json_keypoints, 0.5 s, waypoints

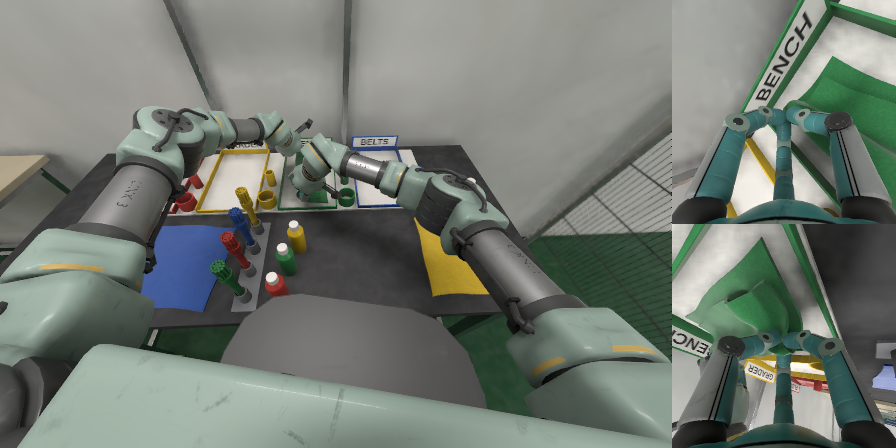R 610 193 876, 38 38 -85, -67 75 3, 8, tips 0 -12 146, 6 4 143, -14 7 145. L 808 262 891, 71 1 -71, -22 -94 -24, 1, tips 0 11 144, 6 -3 142, -7 -4 143. Base. Head 8 52. Camera 102 13 1380, 60 9 -79, 14 -99 0
{"right": {"points": [564.3, 148.0, 978.0, 618.7, 182.7, 876.0, 600.3, 203.4, 876.9], "thumb": [0.0, -12.4, 145.6], "index": [6.2, 4.2, 143.4], "middle": [-13.7, 7.4, 145.1]}, "left": {"points": [723.5, 260.7, 976.3, 805.8, 252.4, 888.7, 810.7, 272.6, 894.0], "thumb": [0.0, 11.5, 143.9], "index": [5.6, -3.2, 142.5], "middle": [-7.1, -4.2, 143.0]}, "base": [0.0, 0.0, 0.000], "head": [0.141, 0.908]}

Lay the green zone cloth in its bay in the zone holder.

{"right": {"points": [561.8, 161.6, 958.9, 613.8, 199.3, 857.0, 600.5, 214.2, 857.7], "thumb": [0.0, -6.1, 141.8], "index": [-0.2, 0.0, 140.2], "middle": [-6.1, 3.8, 140.7]}, "left": {"points": [720.8, 273.9, 945.1, 803.1, 264.4, 857.4, 808.5, 287.5, 863.4], "thumb": [0.0, -2.9, 135.3], "index": [-12.1, 6.4, 129.9], "middle": [11.4, 6.1, 129.8]}, "base": [0.1, -0.1, 0.000]}
